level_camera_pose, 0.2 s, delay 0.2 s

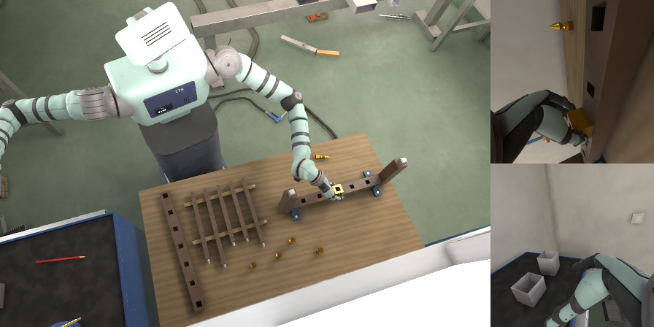R -786 883 202, 17 68 -71, -97 0 -22, 81, tips 13 -10 103, 18 89 104, 3 90 105. L 383 1152 410, 71 64 28, -38 1 93, 31, tips 11 -17 107, 20 -60 106, 3 -61 105. Base. Camera 1224, 1 91 42, 100 -1 0
R304721300517568429403500478081t500500500i500500500m500500500 L596788353571564528462501593031t500500500i500500500m500500500 B500500500

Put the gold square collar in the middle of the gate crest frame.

R304721301 L596788353571564528462501593035t500502500i500497500m500497500
